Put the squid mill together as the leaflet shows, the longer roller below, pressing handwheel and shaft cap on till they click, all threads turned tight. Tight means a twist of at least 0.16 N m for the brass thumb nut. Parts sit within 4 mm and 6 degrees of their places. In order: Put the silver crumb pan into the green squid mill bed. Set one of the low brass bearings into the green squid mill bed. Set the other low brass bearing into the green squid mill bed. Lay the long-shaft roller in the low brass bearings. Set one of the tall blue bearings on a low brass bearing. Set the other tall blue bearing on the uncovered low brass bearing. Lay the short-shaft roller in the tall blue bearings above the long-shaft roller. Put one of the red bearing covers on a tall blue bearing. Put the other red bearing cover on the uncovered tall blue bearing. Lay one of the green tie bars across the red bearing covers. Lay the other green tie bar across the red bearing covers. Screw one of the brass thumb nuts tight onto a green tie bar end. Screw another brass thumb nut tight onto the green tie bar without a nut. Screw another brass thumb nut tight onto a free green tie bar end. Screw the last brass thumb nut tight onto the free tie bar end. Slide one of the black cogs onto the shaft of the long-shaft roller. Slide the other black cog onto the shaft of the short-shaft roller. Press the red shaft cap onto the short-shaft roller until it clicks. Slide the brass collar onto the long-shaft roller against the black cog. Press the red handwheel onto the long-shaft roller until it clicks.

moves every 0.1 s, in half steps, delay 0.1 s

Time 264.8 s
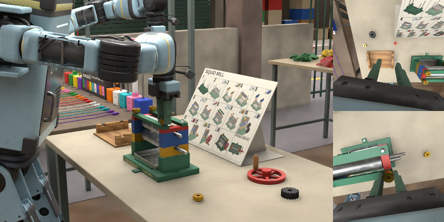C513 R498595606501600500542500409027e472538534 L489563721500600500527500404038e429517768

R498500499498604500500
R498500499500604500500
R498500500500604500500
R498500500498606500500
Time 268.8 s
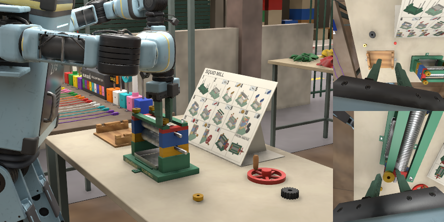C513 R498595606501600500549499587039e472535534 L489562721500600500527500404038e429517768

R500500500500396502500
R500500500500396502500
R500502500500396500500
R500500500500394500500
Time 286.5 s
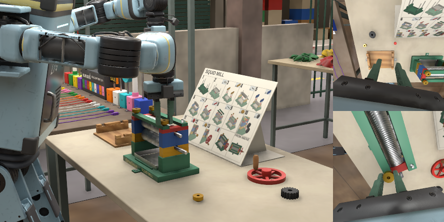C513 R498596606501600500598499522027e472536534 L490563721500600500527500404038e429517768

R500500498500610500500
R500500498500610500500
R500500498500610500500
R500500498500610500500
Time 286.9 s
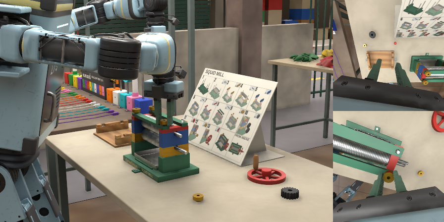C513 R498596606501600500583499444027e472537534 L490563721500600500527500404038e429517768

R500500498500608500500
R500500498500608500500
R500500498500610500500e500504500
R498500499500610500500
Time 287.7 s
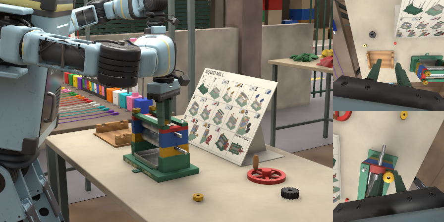C513 R498596606501600500438500421027e472541534 L490563721500600500527500404038e429517768

R498500500500554500500
R498500500500542500500
R500500500500540500500
R500500500500490500500
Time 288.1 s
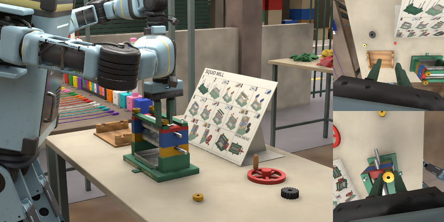C513 R498596606501600500413501450028e471543534 L490563721500600500527500404038e429517768

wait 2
R500500500500498500500
hold
R500500500500498500511
hold
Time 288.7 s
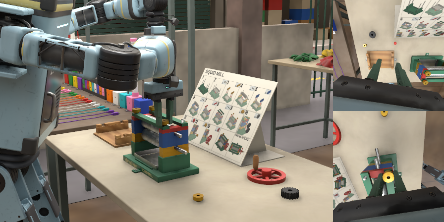C513 R498596606501600500417501444027e471543534 L490563721500600500527500404038e429517768

hold
hold
R500492500
R500478500
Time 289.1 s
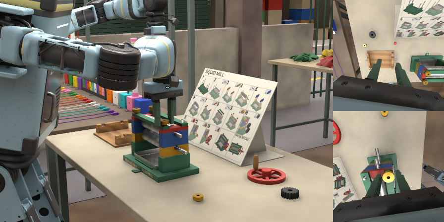C513 R498596606501600500418500443038e471543534 L490563721500600500527500404038e429517768

R506460490500496500500
R516442471500484500500
R526452448498474500500
R538490427498468500500
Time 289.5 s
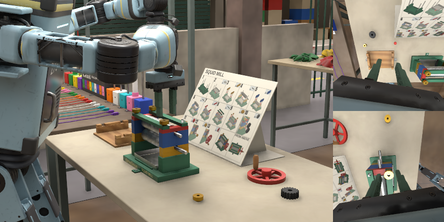C513 R500586602501600500422501437038e471538532 L490563721500600500527500404038e429517768

R543530417500464502512
R542554418500464502500
R537568425500464500500
R534574430500464500500
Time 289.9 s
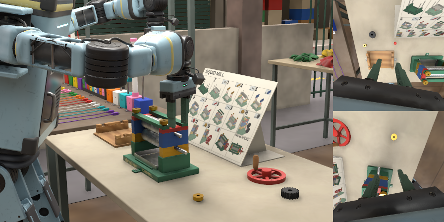C513 R509594585500600499441499419050e466539523 L490563721500600500527500404038e429517768

R533576432500464500500
R531580435500464500500
R528582439501464498500
R525582444501464498500e488522493
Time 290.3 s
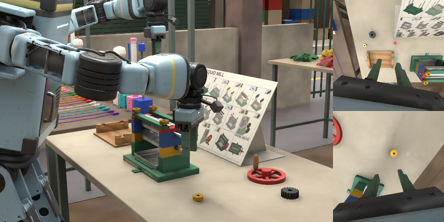C513 R516611570499600500465499406050e462545518 L490562721500600500527500404038e429517768

R521572452500470500500
R515552469500478500500
R508532484500486498500
hold
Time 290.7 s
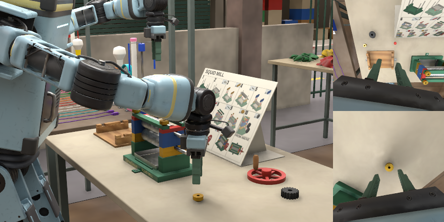C513 R520624561499600500485500401050e460550518 L490563721500600500527500404038e429517768

hold
hold
hold
R500514500
R500528500502500500500
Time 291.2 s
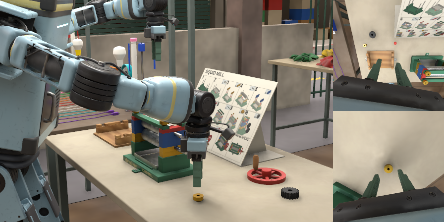C513 R520625561500600499486500401050e460550518 L490563721500600500527500404038e429517768

R500542500
R500548502
R500544502
R500532500
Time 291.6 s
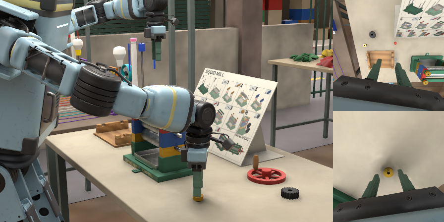C513 R520633561500600500486500401050e460554520 L490563721500600500527500404038e429517768

R500518500
hold
hold
R500500500500500500460
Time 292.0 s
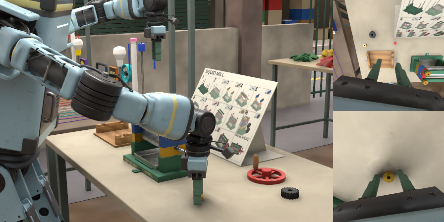C513 R520638561500600500486500401050e460556521 L490562721500600500527500404038e429517768

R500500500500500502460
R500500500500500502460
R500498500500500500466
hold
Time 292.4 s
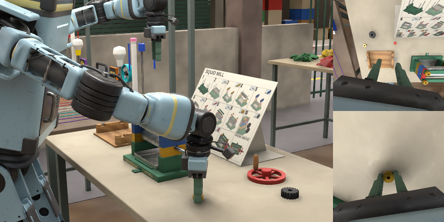C513 R520638561500600500486500401028e460556521 L490563721500600500527500404038e429517768

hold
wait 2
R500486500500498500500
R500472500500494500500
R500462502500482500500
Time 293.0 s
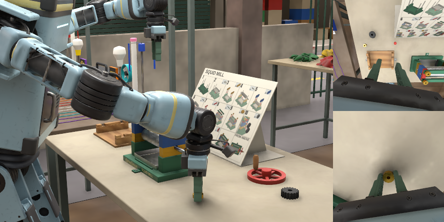C513 R520636561500600500487500401028e460556521 L490563721500600500527500404038e429517768

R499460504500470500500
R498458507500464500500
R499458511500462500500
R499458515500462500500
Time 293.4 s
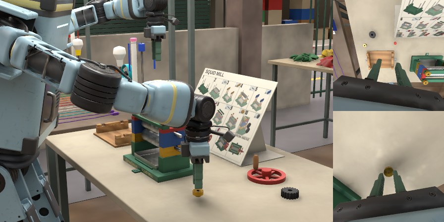C513 R520627562500600500510500400018e460552519 L490563721500600500527500404038e429517768

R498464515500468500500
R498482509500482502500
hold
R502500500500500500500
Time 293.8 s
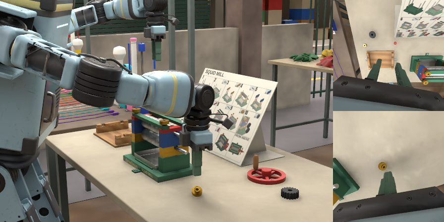C513 R519621564499600500528500404000e461548518 L489563721500600500527500404038e429517768

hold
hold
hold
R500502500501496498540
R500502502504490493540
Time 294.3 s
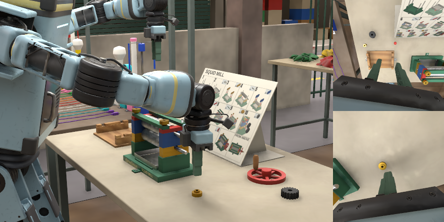C513 R519621564500600500528500404000e461548518 L490563721500600500527500404038e429517768

R503504503509484487540
R503504505512478483537
R503506505516474480500
R503506505518474479500
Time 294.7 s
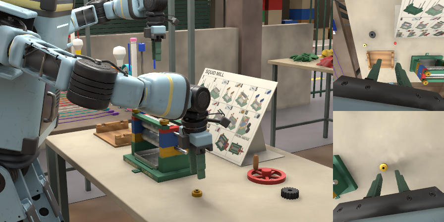C513 R520622565508599506539503408042e458549515 L490563721500600500527500404038e429517768

R503506505518476479500
R502506508519476479500
R502504508519476479500
R502504508519476479500
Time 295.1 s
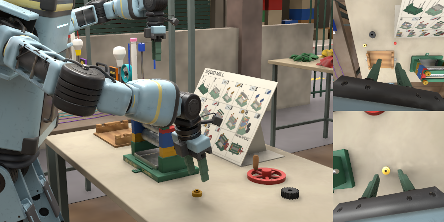C513 R521623566521595522557506418050e451551508 L490563721500600500527500404038e429517768

R502502508521476478500
R500500508521478478500
R499502506521478478500
R500502508522478480500
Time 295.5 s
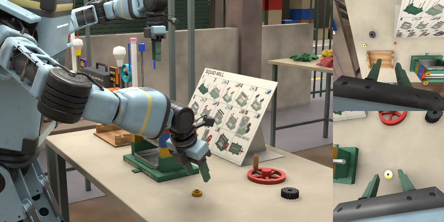C513 R521624568530586540572507431050e444553504 L490563721500600500527500404038e429517768

R500502508522478480500
R500500508522476480500
R499500506524476480500
R498498507524476480500
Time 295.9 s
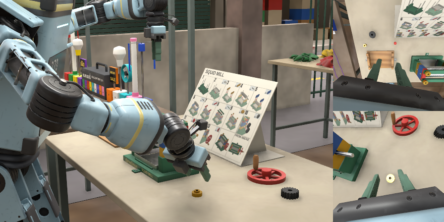C513 R521624570534574559583506445050e440557502 L490563721500600500527500404038e429517768

R496500507522476482500
R498498507521478485500
R498498507516484488500
R499498502510490491500
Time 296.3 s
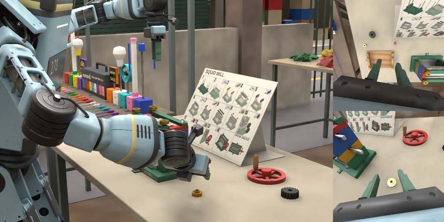C513 R520624571531558576592502461050e436565504 L489563721500600500527500404038e429517768

R499500502507494494500
hold
hold
hold
